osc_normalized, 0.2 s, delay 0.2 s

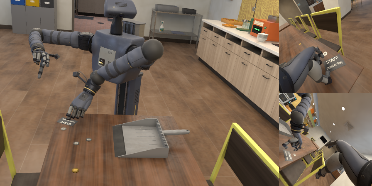R 507 -61 197, 53 59 -61, 12 66 74, 96, tips 15 -12 123, 24 105 124, 6 106 125, -10 40 66, -22 39 60. L 507 167 27, 14 -22 -96, -94 -35 -5, 33, tips 15 -13 109, 15 -80 110, 6 -44 74, -10 -40 66, -21 -39 60. Camera 1246 1041 661, -76 -52 -39, -60 79 11

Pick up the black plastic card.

[0.000, 0.000, 0.000, 0.000, 0.000, 0.000, -1.00, 0.000, 0.000, 0.000, 0.000, 0.000, 0.000, 0.000, 0.000, 0.000, 0.000, 0.000, 0.000, 0.000, 0.000, 0.000, -0.005, 0.001, -0.026, 0.000, 0.000, 0.000, 0.31, 0.000, 0.000, 0.000, 0.000, 0.000, 0.000, 0.000, 0.000, 0.000, 0.000, 0.000, 0.000, 0.000, 0.000, 0.000]
